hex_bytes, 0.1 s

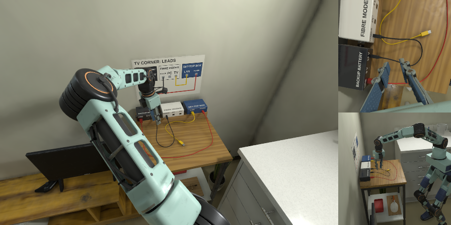R -73 570 652, 13 98 11, 59 1 -80, 30. Base. Camera 697, 0 63 78, 100 0 0

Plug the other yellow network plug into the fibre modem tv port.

8678838237BD8009A7C86800800800
